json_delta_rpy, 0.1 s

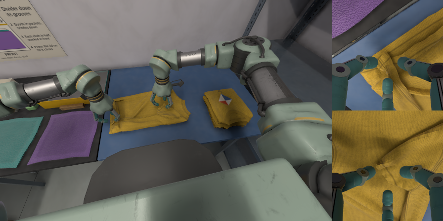R 498 -80 50, 0 0 -100, -89 45 0, 44, tips 0 -30 147, 26 15 147, -26 15 147. L 461 185 46, 0 -1 -100, 100 -7 0, 36, tips 0 26 146, 23 -13 146, -23 -13 146. Base. Head -12 54. Camera 98 -14 551, 57 -12 -82, -20 -98 0

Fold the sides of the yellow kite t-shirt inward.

{"right": {"position": {"x": 0.4, "y": -0.4, "z": 0.8}}}
